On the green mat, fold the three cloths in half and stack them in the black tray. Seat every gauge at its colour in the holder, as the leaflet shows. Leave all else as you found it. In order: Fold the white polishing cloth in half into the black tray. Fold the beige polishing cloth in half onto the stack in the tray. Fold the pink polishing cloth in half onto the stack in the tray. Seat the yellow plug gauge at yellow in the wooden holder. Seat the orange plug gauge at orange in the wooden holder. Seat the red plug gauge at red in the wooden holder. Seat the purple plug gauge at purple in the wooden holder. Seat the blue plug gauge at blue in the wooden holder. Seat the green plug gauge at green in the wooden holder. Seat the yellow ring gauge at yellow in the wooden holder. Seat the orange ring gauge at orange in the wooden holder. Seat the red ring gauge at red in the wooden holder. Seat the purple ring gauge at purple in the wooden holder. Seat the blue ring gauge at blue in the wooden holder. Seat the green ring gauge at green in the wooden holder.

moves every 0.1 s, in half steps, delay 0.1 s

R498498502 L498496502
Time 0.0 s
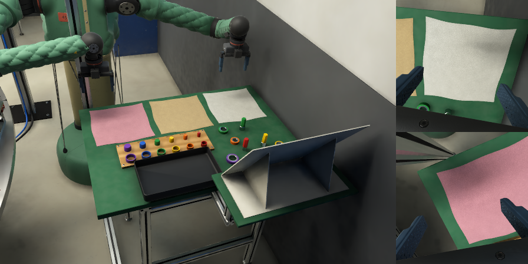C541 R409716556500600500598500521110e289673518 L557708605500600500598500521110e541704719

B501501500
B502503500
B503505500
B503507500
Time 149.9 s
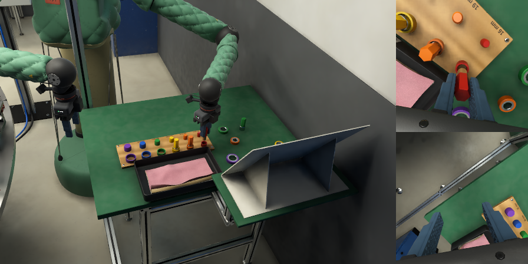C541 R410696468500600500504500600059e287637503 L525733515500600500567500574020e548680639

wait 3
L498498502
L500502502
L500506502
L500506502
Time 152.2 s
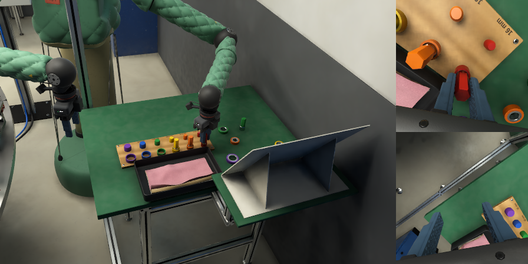C541 R409696468501600500504500600059e287637503 L525741514500600500567500574020e546684640

hold
hold
hold
hold
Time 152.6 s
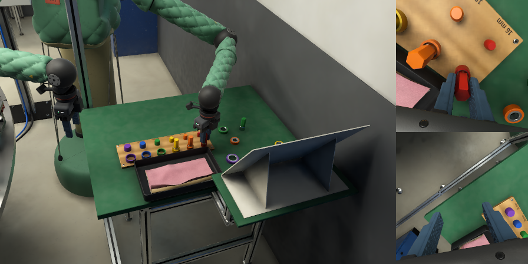C541 R410697468500600500504500600059e287637503 L525741514500600500567500574020e546684639

hold
hold
hold
L498496504500500500514
hold
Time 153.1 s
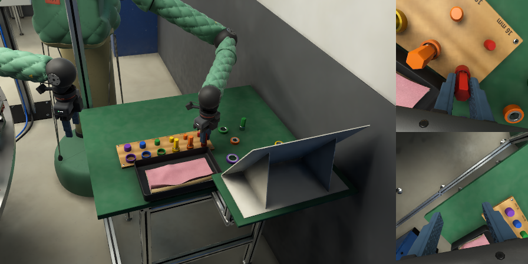C541 R410696468500600500504500600059e287637503 L525741514500600500567500574033e546684640

hold
hold
L500496502500500500504
L500492502
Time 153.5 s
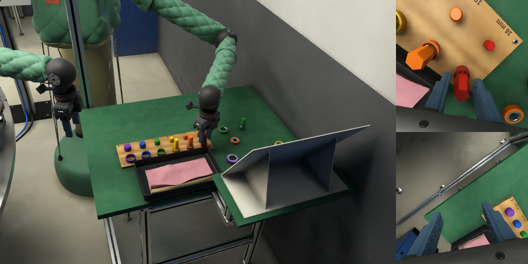C541 R410696468500600500504500600059e287637503 L525741514500600500567500574038e546684640

L498486502
L498474502
L498462502
L500454502
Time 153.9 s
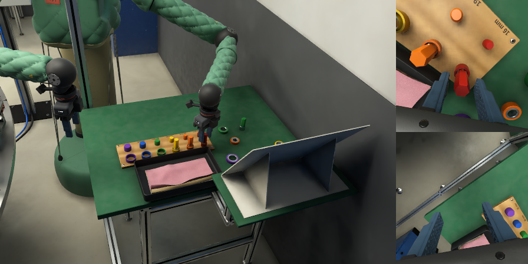C541 R410696468500600500504500600059e287637503 L525737514500600500567500574038e547682639

L498454502
L498464504
L498476502
L500486502
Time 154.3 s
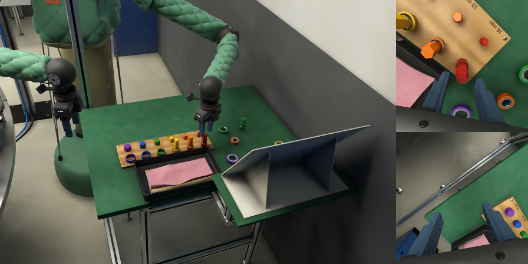C541 R409696468500600500504500600059e287637503 L525730514500600500567500574038e548679639

hold
L498496504
hold
L500496502
L506496494
L514496484
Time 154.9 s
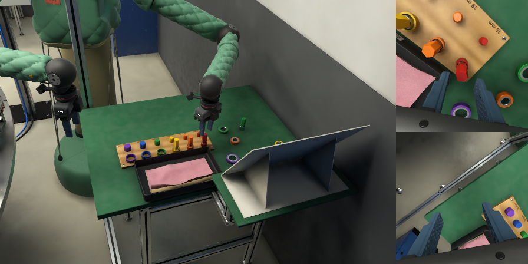C541 R410696468500600500504500600059e287637503 L526730514500600500567500574038e548679639

L525496471
L539494457
L550494443
L560492430498500498500
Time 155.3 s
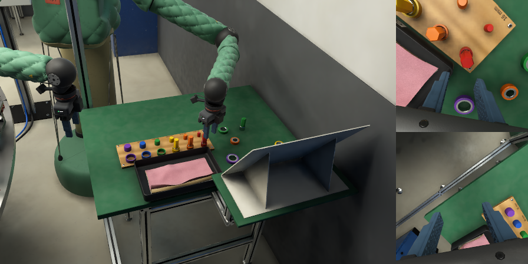C541 R410696468500600500504500600059e287637503 L532730507500600501567500574038e546683631

L562494426
L564494426
L558498430
L556502434
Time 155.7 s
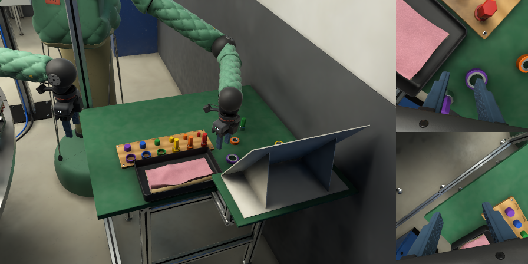C541 R410696468500600500504500600059e287637503 L545729491500600500567500574038e542686616

L549506445
L539508453
L531510465
L519510477
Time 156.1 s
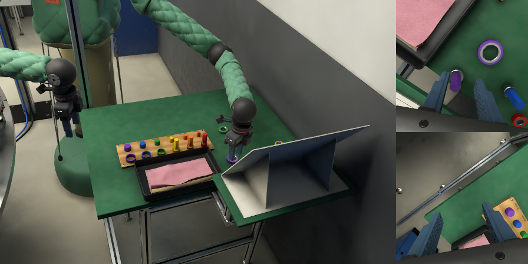C541 R410696468500600500504500600059e287637503 L554731480500600500567500574038e537687605

L514506488
L506502494
L502498498
hold
